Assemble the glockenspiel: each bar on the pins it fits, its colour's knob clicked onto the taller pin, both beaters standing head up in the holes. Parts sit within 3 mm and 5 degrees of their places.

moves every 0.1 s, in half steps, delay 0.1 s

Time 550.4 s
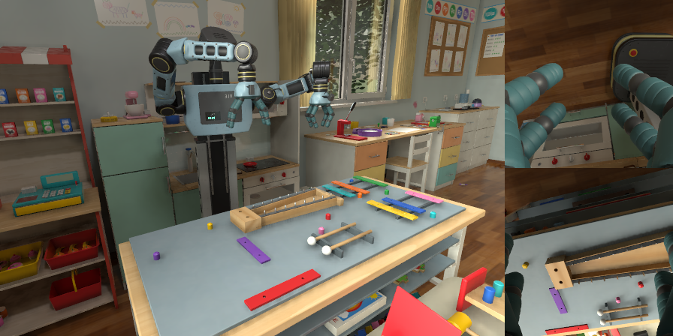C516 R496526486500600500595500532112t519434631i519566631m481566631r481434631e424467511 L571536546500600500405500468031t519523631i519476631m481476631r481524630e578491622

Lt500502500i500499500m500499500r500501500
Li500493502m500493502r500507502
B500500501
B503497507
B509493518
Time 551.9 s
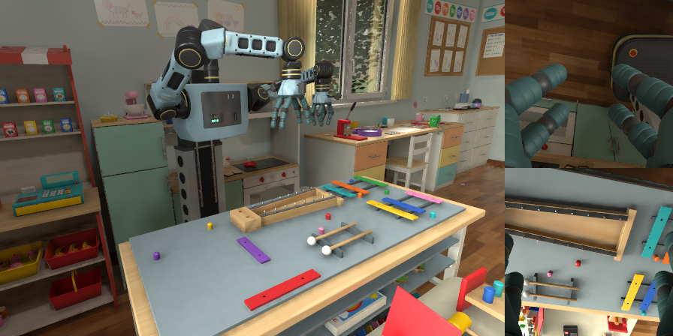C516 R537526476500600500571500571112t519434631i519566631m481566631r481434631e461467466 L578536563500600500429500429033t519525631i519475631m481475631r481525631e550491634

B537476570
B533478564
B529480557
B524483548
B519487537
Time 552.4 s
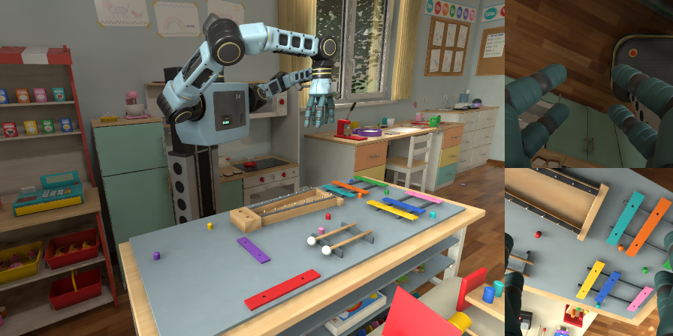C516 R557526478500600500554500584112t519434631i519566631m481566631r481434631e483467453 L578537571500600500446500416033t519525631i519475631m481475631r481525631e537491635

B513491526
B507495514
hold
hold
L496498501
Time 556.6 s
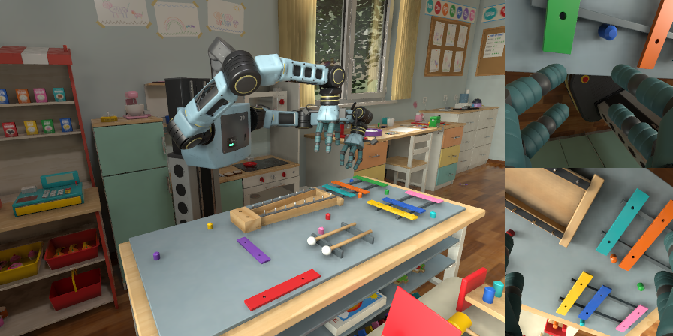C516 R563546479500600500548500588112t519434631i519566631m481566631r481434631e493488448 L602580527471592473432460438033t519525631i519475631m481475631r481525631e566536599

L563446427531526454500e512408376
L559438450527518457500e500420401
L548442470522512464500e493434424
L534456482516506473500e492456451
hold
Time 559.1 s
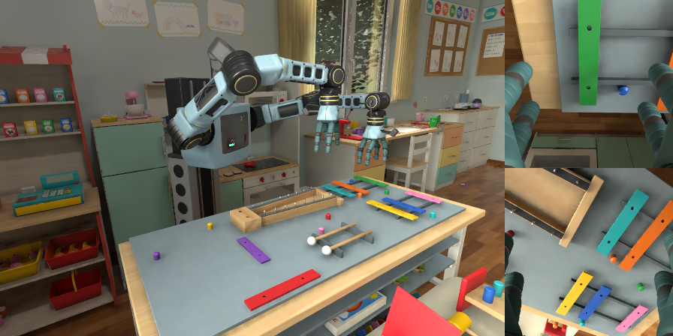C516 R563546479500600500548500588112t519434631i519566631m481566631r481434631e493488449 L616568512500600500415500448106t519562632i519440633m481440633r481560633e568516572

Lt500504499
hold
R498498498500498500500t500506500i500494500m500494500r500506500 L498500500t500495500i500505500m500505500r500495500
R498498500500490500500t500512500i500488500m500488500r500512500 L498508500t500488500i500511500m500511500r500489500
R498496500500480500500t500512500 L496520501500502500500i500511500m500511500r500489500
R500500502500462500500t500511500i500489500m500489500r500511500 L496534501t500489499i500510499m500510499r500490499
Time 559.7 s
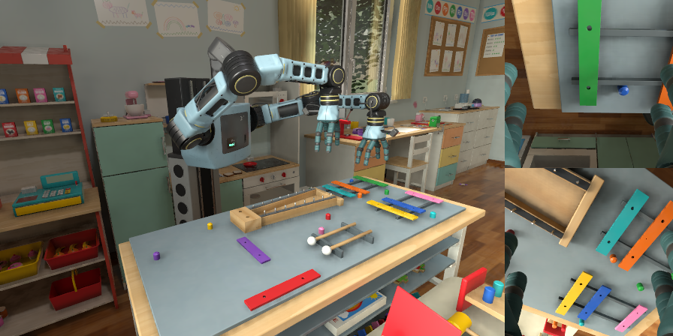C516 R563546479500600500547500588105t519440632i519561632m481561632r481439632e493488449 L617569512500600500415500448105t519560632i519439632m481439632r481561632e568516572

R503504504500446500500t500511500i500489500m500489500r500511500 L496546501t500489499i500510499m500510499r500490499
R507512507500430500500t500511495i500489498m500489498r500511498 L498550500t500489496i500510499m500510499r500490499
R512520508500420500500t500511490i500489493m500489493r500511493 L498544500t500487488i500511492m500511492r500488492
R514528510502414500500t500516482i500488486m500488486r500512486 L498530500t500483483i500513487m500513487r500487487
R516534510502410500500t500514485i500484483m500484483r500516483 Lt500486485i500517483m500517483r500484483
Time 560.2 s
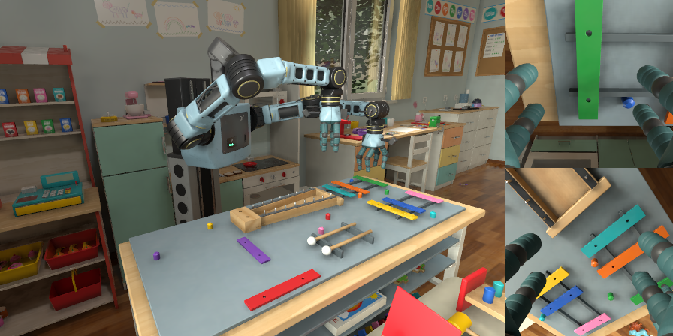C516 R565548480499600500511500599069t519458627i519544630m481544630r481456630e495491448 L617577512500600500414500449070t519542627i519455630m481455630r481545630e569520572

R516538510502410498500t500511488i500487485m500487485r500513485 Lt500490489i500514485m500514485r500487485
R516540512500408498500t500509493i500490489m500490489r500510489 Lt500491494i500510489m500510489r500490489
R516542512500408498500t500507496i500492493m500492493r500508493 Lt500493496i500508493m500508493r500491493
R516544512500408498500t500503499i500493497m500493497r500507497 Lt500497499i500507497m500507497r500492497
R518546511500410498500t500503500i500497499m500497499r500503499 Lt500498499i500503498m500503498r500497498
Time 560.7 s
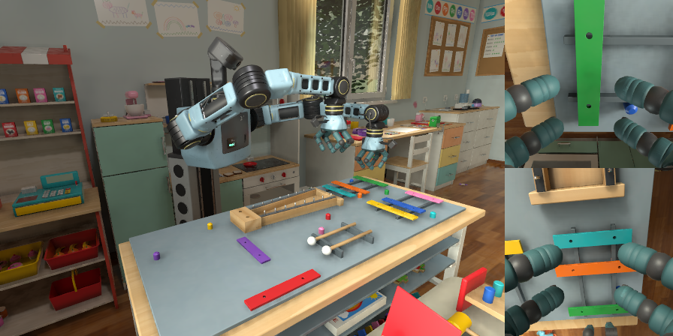C516 R568555482500600500450500586033t519477609i519526611m481526611r481474611e500498448 L617579512500600500414500449033t519523610i519474611m481474611r481526611e569521572

R516546512500410500500t500501500i500500499m500500499r500500499 Lt500499500
R516548513500410500500t500506497i500494496m500494496r500506496 Lt500495498i500506497m500506497r500494497
R516548512500408498500t500501499i500499499m500499499r500501499 Lt500499500i500501500m500501500r500499500
R516548512500408498500t500504498i500493497m500493497r500507497 Lt500495497i500508496m500508496r500492496
R516548512502408498500t500498502i500501502m500501502r500499502 Lt500502501i500499501m500499501r500501501
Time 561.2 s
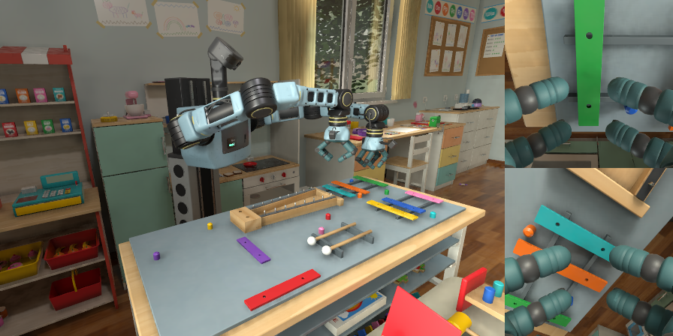C516 R573565485499600500408499539022t519482608i519520608m481520608r481480608e504506450 L617579512500600500414500449023t519519608i519480608m481480608r481520608e569521572

R516548510500410500500
R514548510500410498500i500502502m500502502r500498502 Lt500503502i500497502m500497502
R512542508500416498500
R509536507500424498500
R505528503500440498500
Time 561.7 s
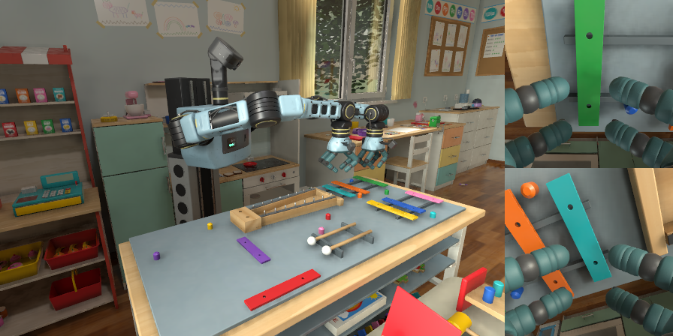C516 R576575487500600500403500477024t519480609i519520609m481520609r481480609e508514452 L617579512500600500414500449025t519521609i519480609m481480609r481520609e569521572

R502520502500456500500
R500510500500472500500
R498504500
hold
hold
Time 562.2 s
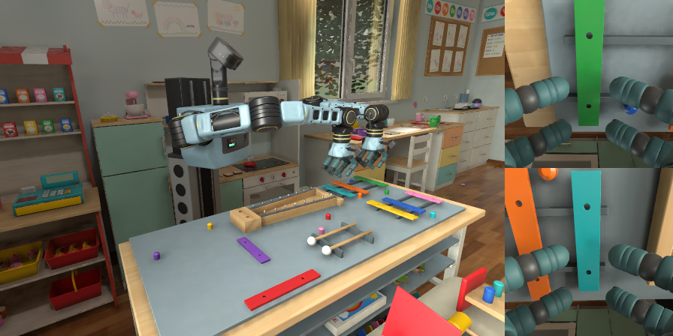C516 R577579487500600500414499449024t519480609i519520609m481520609r481480609e509517454 L617579512500600500414500449025t519521609i519480609m481480609r481520609e569521572

hold
hold
hold
R496498499
R494496499
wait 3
R496510501
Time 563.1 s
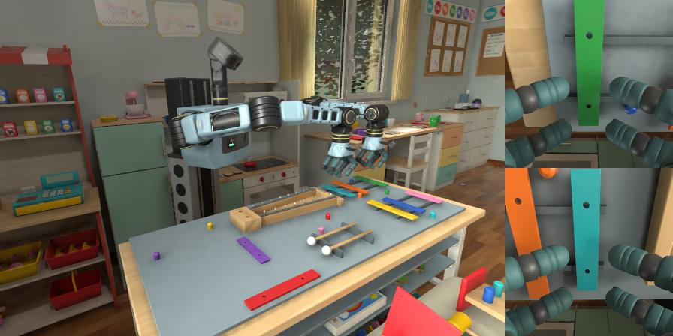C516 R577579488500600500414500448024t519480609i519520609m481520609r481480609e509516453 L617579512500600500414500449025t519521609i519480609m481480609r481520609e569521572

R496520501
R498532502
R498540502500500498500
R498548502
R498550500e505520505
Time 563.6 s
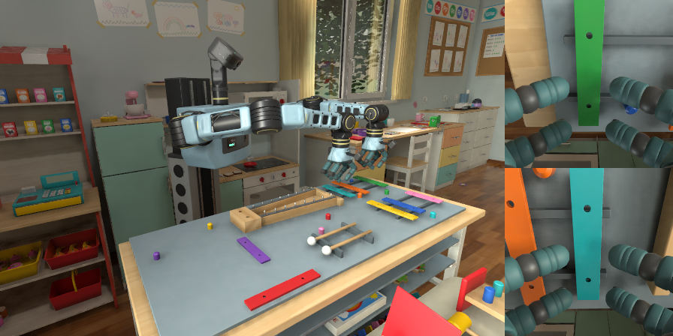C516 R577585488500600500414500448024t519480609i519520609m481520609r481480609e509519453 L617579512500600500414500449025t519521609i519480609m481480609r481520609e569521572

R496546501
R498538500
R496528501
R498518498
R498510498
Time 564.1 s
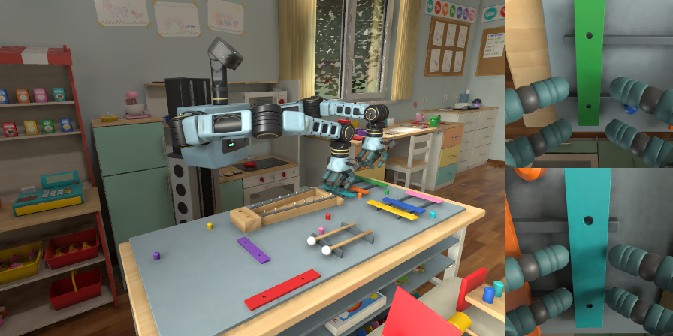C516 R577593488500600500414500448024t519480609i519520609m481520609r481480609e510522454 L617579512500600500414500449025t519521609i519480609m481480609r481520609e569521572

hold
hold
hold
Rt500505500i500495500m500495500r500505500
R496498499
Rt500505500i500495500m500495500r500505500
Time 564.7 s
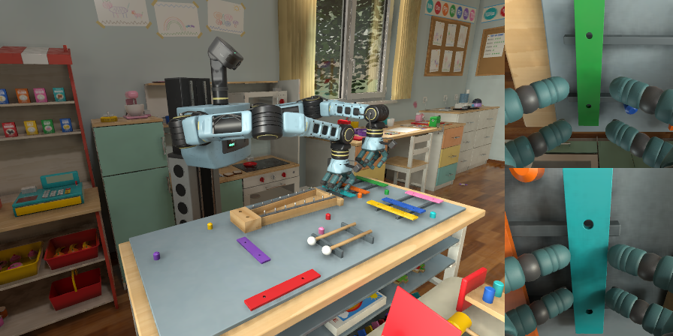C516 R577594488500600500414500448020t519482610i519518609m481518609r481482609e510523454 L617579512500600500414500449025t519521609i519480609m481480609r481520609e569521572

Rt500501500i500499500m500499500r500501500
Rt500503497i500495497m500495497r500505497
Rt500504498i500494497m500495497r500505497
R498496500500500502500t500504498i500494497m500494497r500506497
R498490500t500505497i500493496m500494496r500507496
R496478499m500493496
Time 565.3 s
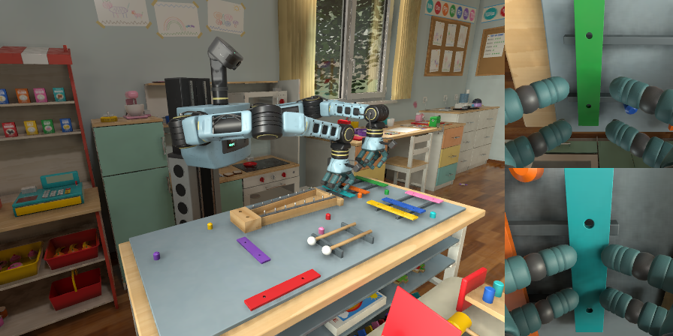C516 R577593488500600500414500448015t519485609i519516609m481516609r481485609e510523454 L617579512500600500414500449025t519521609i519480609m481480609r481520609e569521572

R491464493i500492495m500492495r500508495
R470454481t500506497i500491495m500491495
R450448466
R426450447t500507496i500490494m500490494r500510494 L496498499
R408454436t500507495i500489492m500489493r500510493
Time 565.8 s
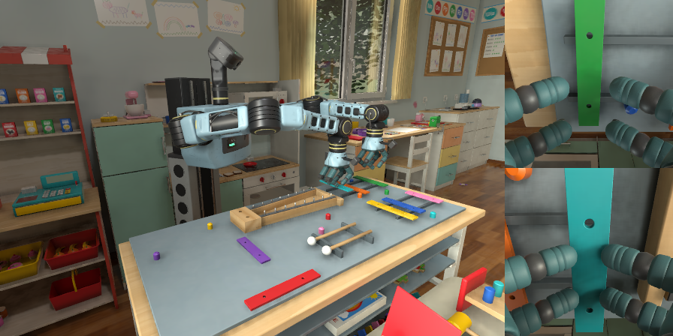C516 R573586485500600500414500448015t519485609i519516609m481516609r481485609e508518449 L617579512500600500414500449025t519521609i519480609m481480609r481520609e569521572

R397462428
R390470425
R388476423e409468406
R386482424500500502500e404474413
R386486424e399482419
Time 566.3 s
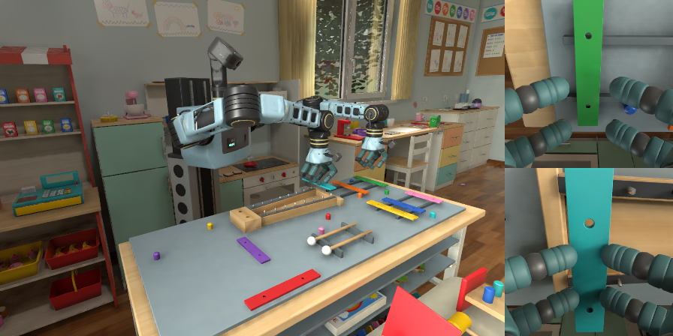C516 R552579470501600500414501448015t519485609i519516609m481516609r481485609e493509429 L616579512500600500414500449025t519521609i519480609m481480609r481520609e569521572

R388492425e396494426
R391502427500500502500e396504434
R399510432e399510444
R418520447
R441528461
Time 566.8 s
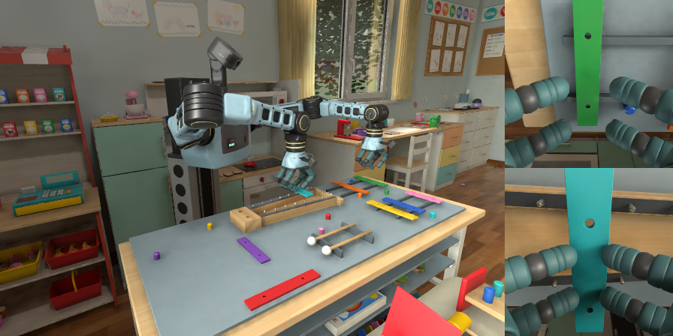C516 R531579456501600500414501448015t519485609i519516609m481516609r481485609e471507413 L616579512500600500414500449025t519521609i519480609m481480609r481520609e569521572

R464524478
hold
hold
hold
hold
hold
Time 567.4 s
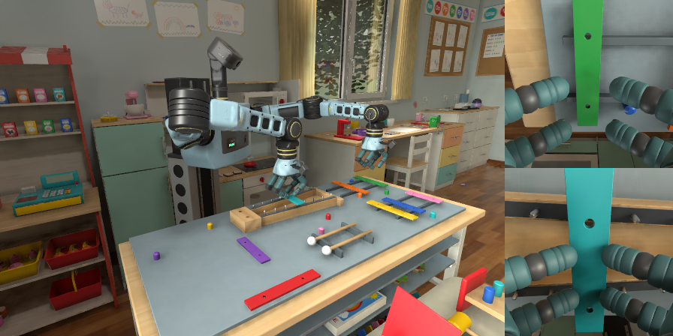C516 R525583452500600500414500448015t519485609i519516609m481516609r481485609e464510410 L616579512500600500414500449025t519521609i519480609m481480609r481520609e569521572

hold
hold
R500498502
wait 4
R500504502 L498508502
R501508504498500502500 L496518503
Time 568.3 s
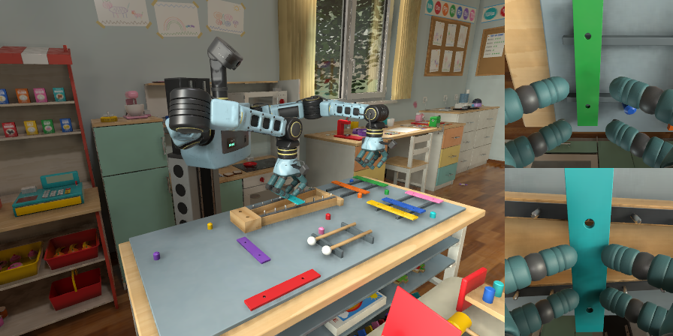C516 R526583452500600500414500448015t519485609i519516609m481516609r481485609e464510410 L616579512500600500414500449025t519521609i519480609m481480609r481520609e569521572

R501512504 L497532505
R498516502 L497540505
R498518502 L496548503
R498520500 L496548503
R498516500 L498546502
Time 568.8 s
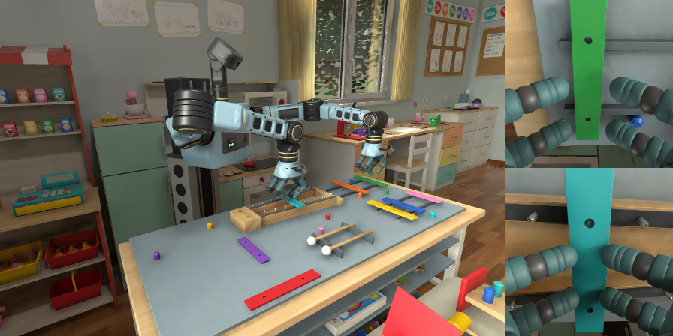C516 R526586452499600499414499448015t519485609i519516609m481516609r481485609e466510410 L616586512500600500414500449025t519521609i519480609m481480609r481520609e569523573

R498514500 L498538502
L498528500
L498518500
hold
hold
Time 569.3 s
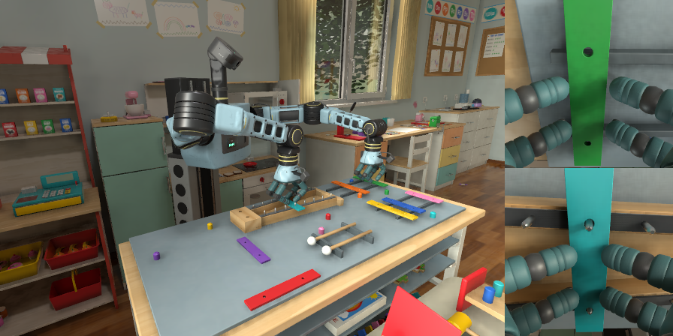C516 R526588452499600499414499448015t519485609i519516609m481516609r481485609e466511410 L616593512500600500414500449025t519521609i519480609m481480609r481520609e570527572

hold
hold
Rt500507496m500489492r500510494
hold
L498498502
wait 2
R498500502498500502500t500504498i500494496m500494496r500505497 Lt500495500i500505500m500505500r500495500
R498498502t500500499i500500501m500501500r500500499
R498488500t500498500i500502500m500502500r500498500 Lt500495500
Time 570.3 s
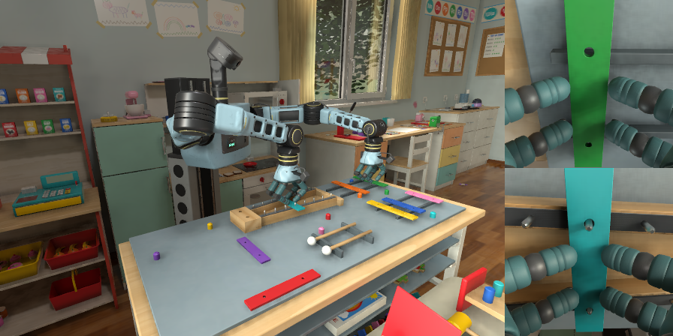C516 R526588452499600499414498448015t519485609i519516609m481516609r481485609e467511410 L616593512500600500414500449021t519518609i519481609m481481609r481519609e570527573

R500480498500504500500t500497500i500503500m500503500r500497500 Lt500497500m500505500r500495500
R498476490500512500500 Lt500498499i500502499m500502499r500498499
R496480476500524500500t500498500 Lt500497497i500505497m500505497r500495497
R491484447500538498500 L498496502t500497498i500506497
R486486417500552498500 L498490500t500496497i500507496m500507496r500494496
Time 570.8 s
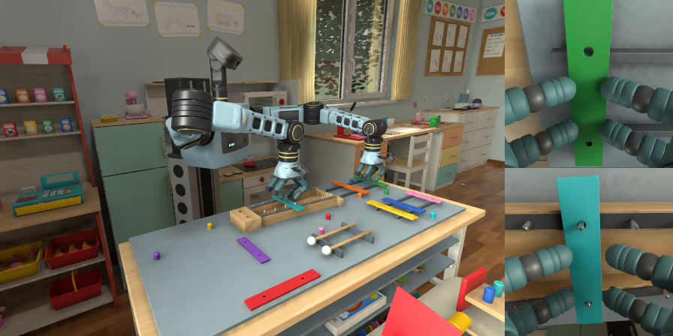C516 R526584450498600499410498455021t519482609i519519609m481518609r481482609e465510410 L616593512500600500414500449015t519515609i519484609m481484609r481516609e570527573

R482490390500560498500e432510481 L493476497t500495497r500493496
R479492374500564498500 L485462492i500508495m500508495r500492495
R478494366498564500500 L460456476t500494497i500509495
R477498364498562500500 L432456457m500509495r500491495
R479500362498560500500 L407462439
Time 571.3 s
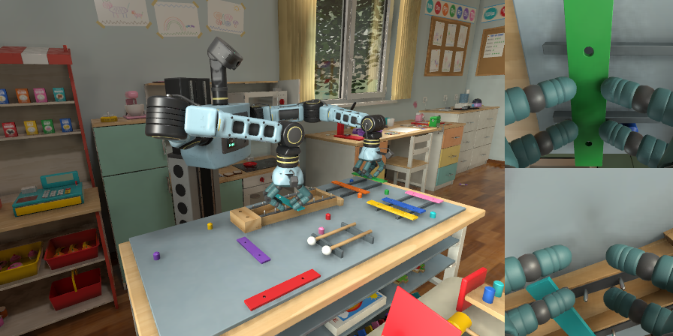C516 R522583427499600500400499496021t519481609i519519609m481519609r481482609e452513406 L613588510500600500414500449015t519515609i519484609m481484609r481515609e570525573

R477502360498560498500 L389470427t500493495i500511493m500510493r500490493e496474476
R477502360498560498500 L379476421e494476466
R477504360498560498500 L377480419e493478457
R479504362498560500500 L375484419
R479506362498562500500 L375488421
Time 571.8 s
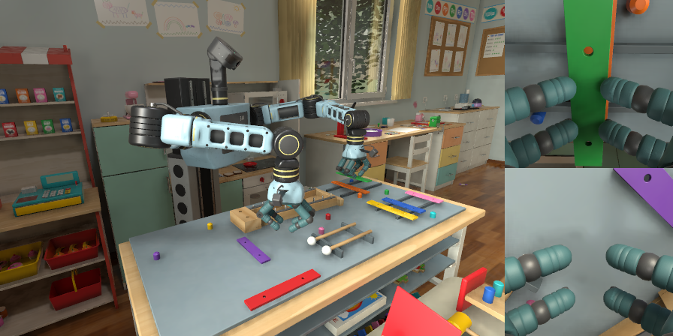C516 R518584396500600501409499541021t519481609i519519609m481519609r481482609e443518405 L588582493501600500414501449015t519515609i519484609m481484609r481515609e568519567

R479508362498564500500 L375490421
R480510366498564498500 L375490419
R482512377498562498500 L375492419
R485512395498558498500 L375494419
R488512427498548500500 L375498421
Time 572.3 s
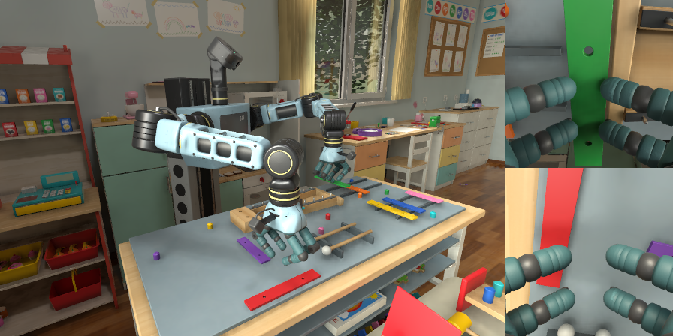C516 R514586372500600501432499573021t519481609i519519609m481519609r481482609e445519404 L565581478500600500414501449015t519515609i519484609m481484609r481515609e566517556

R492510455496538501500 L377500421
R496506478496524501500 L380502423
L384504426
R500500498 L400508438t500493496i500512492m500511492e449504425
L421512452
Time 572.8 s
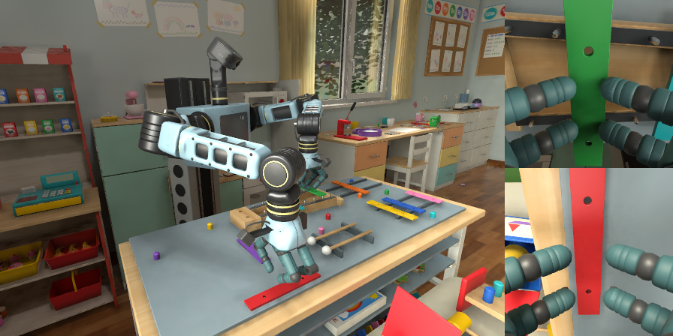C516 R513588364500600500449500586021t519481609i519519609m481519609r481482609e449521404 L541581462500600501414501449015t519515609i519484609m481484609r481515609e557518538

L453510471
L476506488
hold
hold
hold
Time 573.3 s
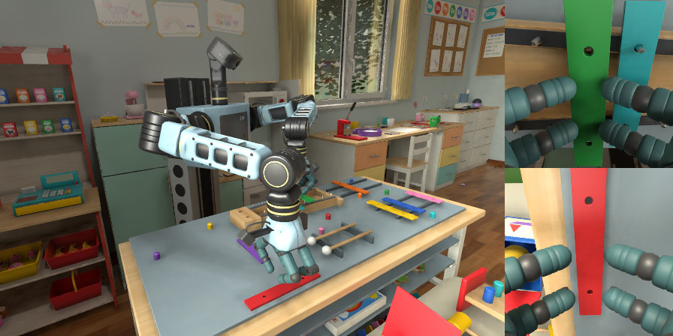C516 R513588363500600500449500586021t519481609i519519609m481519609r481482609e449521404 L533583457500600500414500449015t519515609i519484609m481484609r481515609e552518531

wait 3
R499496504 L501498504
R499496506
L501498504
hold
hold
R498508502t500498500i500502500m500502500r500498500 L500500502
R500518502 L498502502500500498500
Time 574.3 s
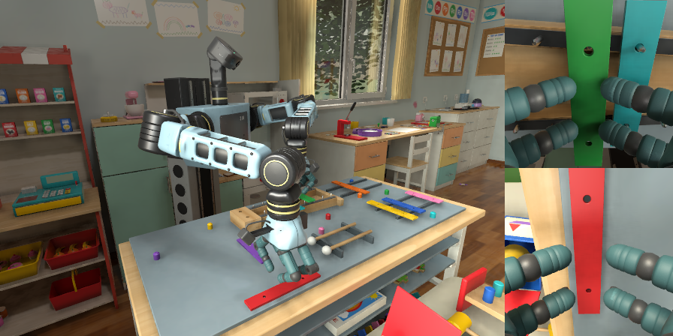C516 R513587364500600500449500586021t519481609i519519609m481519609r481482609e449521404 L534583457500600500414500449015t519515609i519484609m481484609r481515609e552518531

R500528502 L498508502
R500532502 L498514502
R499532504 L499518504
R499528504 L499518504
R499522504 L501516504
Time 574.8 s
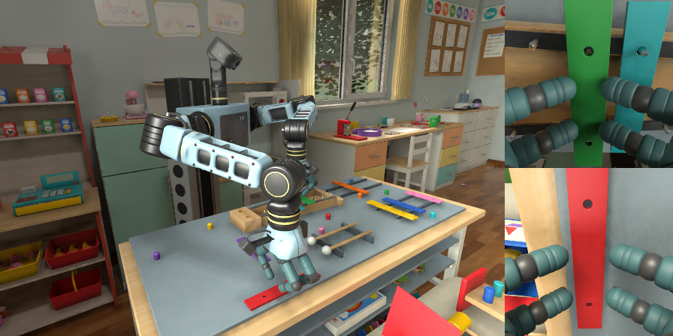C516 R513593364500600500449500586025t519480609i519521610m481521609r481480609e450522404 L533585457501600500414501449015t519515609i519484609m481484609r481515609e552519531

R498514502 L500512502
R500506502500500498500 L500508502
hold
hold
hold
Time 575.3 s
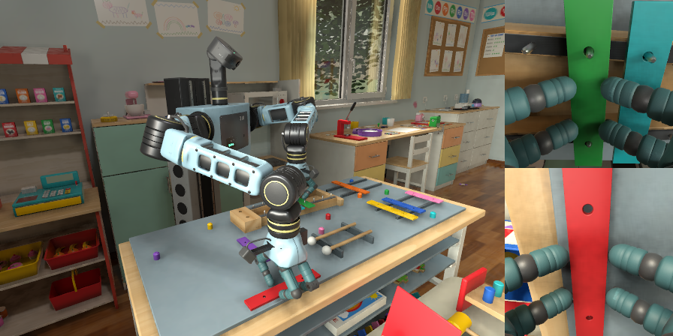C516 R513596364501600500449500586025t519480609i519521610m481521609r481480609e450523404 L534588457501600500414501449015t519515609i519484609m481484609r481515609e552520530

R498498502
hold
Rt500505500i500494500m500495500r500505500 Lt500497498i500506496m500506496r500495497
R498498502502500502500 L498498502498500502500t500500499i500499500m500500501r500499500
Rt500505500m500495500r500505500 L498492502t500502500i500498500m500498500r500502500
R499498504500500500500t500501500i500499500m500499500r500501500 L499482504t500503500i500497500m500497500r500503500
R498500502t500503498i500495497m500495497r500504497 L508472511500494500500i500498500
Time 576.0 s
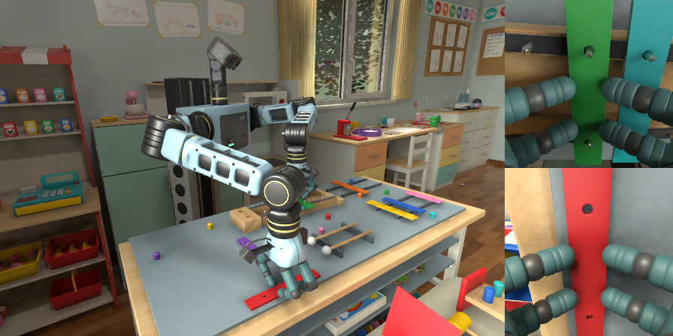C516 R513596364500600501449499586016t519484609i519516610m481516609r481484609e450523404 L533587457500600499414500449016t519516609i519483609m481484609r481516609e552520531

R498500502500500500500t500504498i500494496m500494497r500505497 L522464523500486500500
R498498502m500494497r500506497 L543460541500480500500
R498494502i500493496m500494496 L565456562500476500500
R498486502500498500500t500505497m500493496r500507496 L580456578500474500500
R498476502i500492495m500492495r500508495 L589456584500472500500
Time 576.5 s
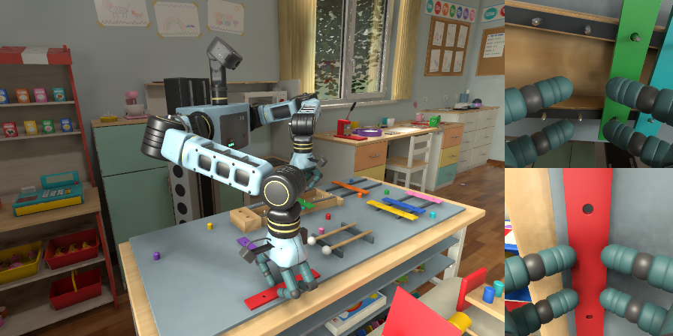C516 R513596364500600501448499586015t519484609i519516609m481516609r481485609e450523404 L543579465500600499421499438020t519518609i519482609m481481609r481518609e558515541

R502468512500490500500i500491495 L592458588502472500500
R508464525500480500500t500506496i500491494m500491494r500509494 L594460590502472500500
R518462550500468500500 L594462592502472500500
R529462574500460500500t500507495i500489493m500490493r500510493 L594464592502472500500e519480590
R537462597500454500500 L595464594502472500500e514484587
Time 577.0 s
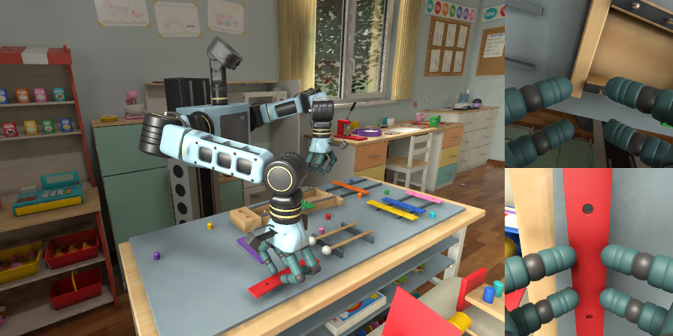C516 R515590368500600501439499579015t519484609i519515609m481516609r481485609e449522404 L560572481500600499433499425020t519518609i519482609m481481609r481518609e565512556

R543466612500452498500 L595466594502472500500
R547468624500450498500 L592470590502472500500
R550472632500450500500 L587476585502472500500
R551474635502452500500e532480507 L575484573502474498500
R551478637502452500500e542478509 L558494557502476498500
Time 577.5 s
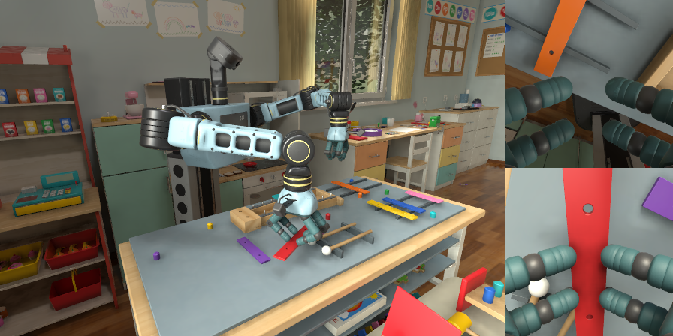C516 R524584391500600500416500554015t519485609i519515609m481516609r481485609e449519405 L579566498500600499449500414020t519518609i519482609m481481609r481518609e567510573

R551480637502452500500e551478512 L537500538502482498500
R553480637502452500500e561476516
R553484637502452500500 L508500509
R551486637502452500500 L503500504500498500500
R551488637502452500500
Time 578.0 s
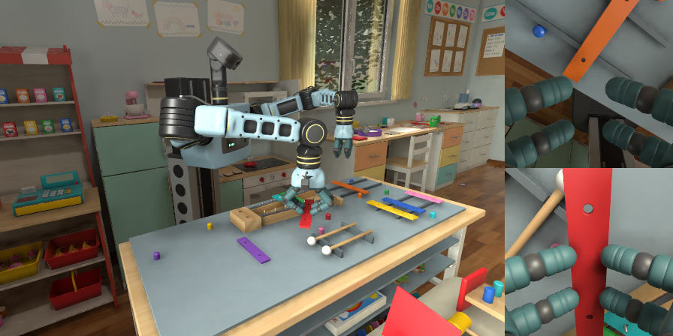C516 R536580418500600500403500523015t519485609i519515609m481516609r481485609e459514407 L585565504501600500458501409020t519518609i519482609m481481609r481518609e567511579

R551488637502452500500
R553490637502452498500
R551494637502452498500e587488548
R551498633502452498500
R550500630502450498500
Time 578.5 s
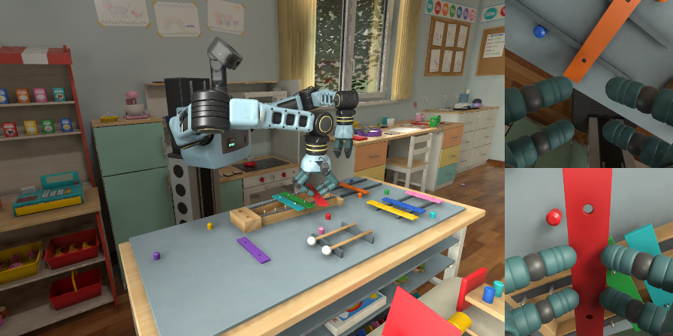C516 R546578446500600500401500489015t519485609i519515609m481516609r481485609e475511414 L585566504501600500458500409020t519518609i519482609m481481609r481518609e567511579

R547504622502450500500
R543510610502452500500
R533516590502456498500
R523520563502462498500
R512518536502472498500
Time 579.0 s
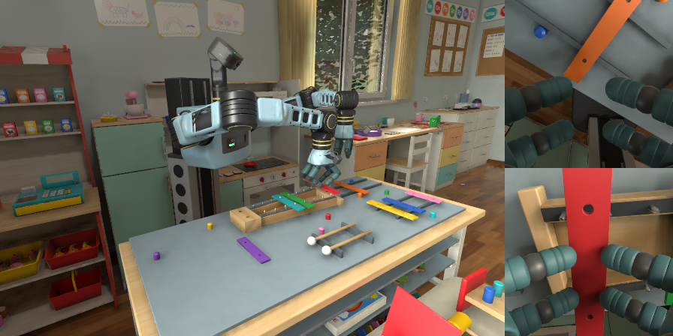C516 R555580468499600501410500457015t519485609i519515609m481516609r481485609e491512426 L585566505501600500458500409020t519518609i519482609m481481609r481518609e567511579

R505510517
hold
hold
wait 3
R498500498 L496498499
R497500496
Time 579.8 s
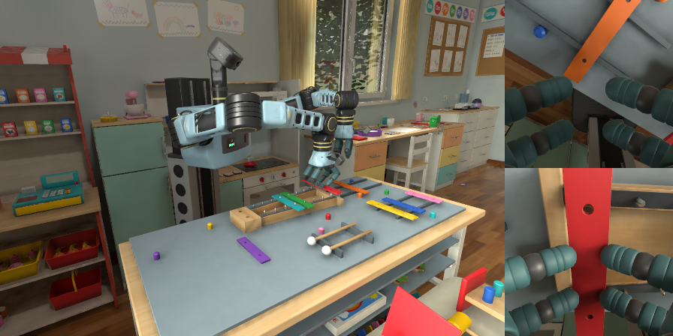C516 R557582471500600501414501449015t519485609i519515609m481516609r481485609e494513428 L585566504501600500458500409020t519518609i519482609m481481609r481518609e567511579

hold
hold
hold
R498504500498500500500
R498510500496500503500
R498516500
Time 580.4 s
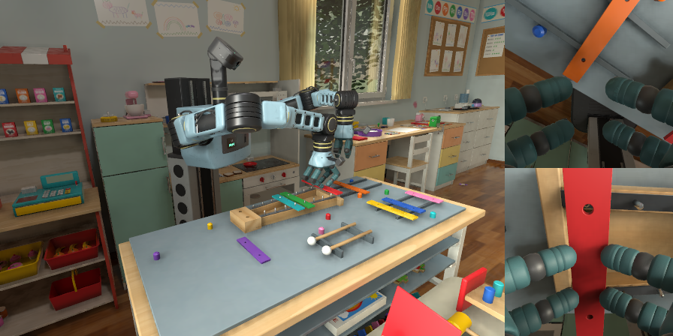C516 R557582471500600501414500449015t519485609i519515609m481516609r481485609e494513428 L585565504501600500458500409020t519518609i519482609m481481609r481518609e567511579

R498518500
R500518500
R498518500
R498516500
R498514500
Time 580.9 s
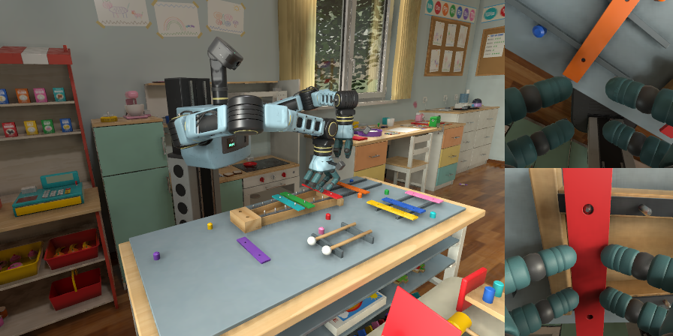C516 R557587471499600500414499449015t519485609i519515609m481516609r481485609e495515429 L585566504501600500458500409020t519518609i519482609m481481609r481518609e567511579

hold
R498504500
hold
hold
hold
Rt500504498i500494497m500494497r500506497 L498496498500506500500t500502500i500498500m500498500r500502500
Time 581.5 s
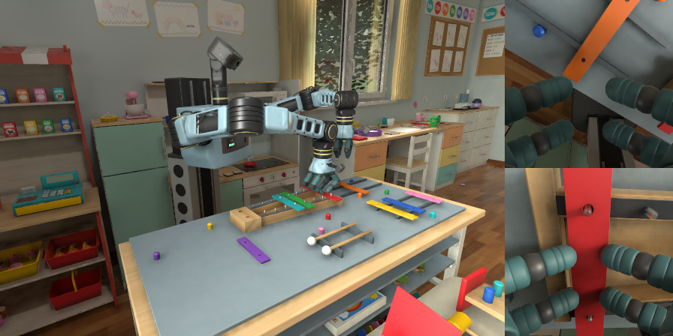C516 R557588471499600500414499449015t519485609i519516609m481516609r481485609e495516429 L585565504501600500458500409020t519518609i519482609m481481609r481518609e567511579

R498496500498500502500t500500501i500500499m500499500r500500501 L499496496500514500500
R496484499t500498500i500502500m500502500r500498500 L505504491500524500500t500502500
R489470496t500497500i500503500m500503500r500497500 L508516487500534500500
R467458485 L512530484500540500500
R443450473e449464460 L513542480500542500500
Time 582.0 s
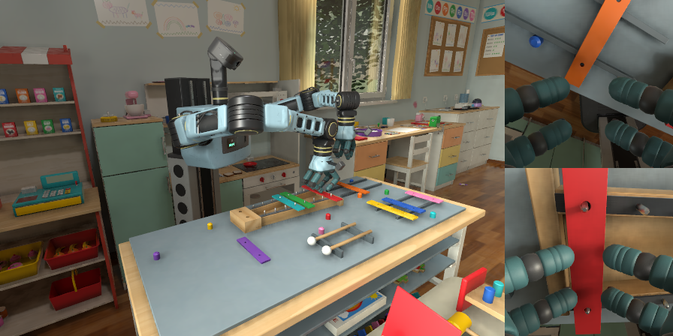C516 R556585470498600499414498449019t519482609i519517609m481517609r481483609e495515429 L586567503500600500446500416024t519520609i519480609m481480609r481520609e567512578

R416446459 L513552480500544500500
R399444452500500500500 L512556478500544500500
R388446448 L513560480500542500500
R384448446 L511560482498540500500
R381452445 L510552488498534498500
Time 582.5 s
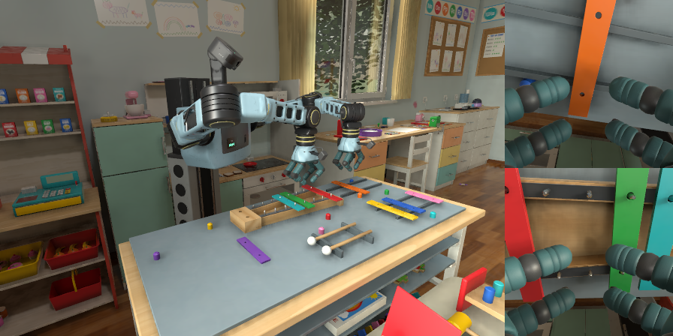C516 R539575462499600499414499449021t519482609i519518609m481519609r481482609e481508418 L589578498500600501423500436024t519520609i519480609m481479609r481520609e569517572

R381456445500500502500 L505542491498528498500
R381460445 L501526496500518498500
R388466448
R404478457
R426490468500500502500
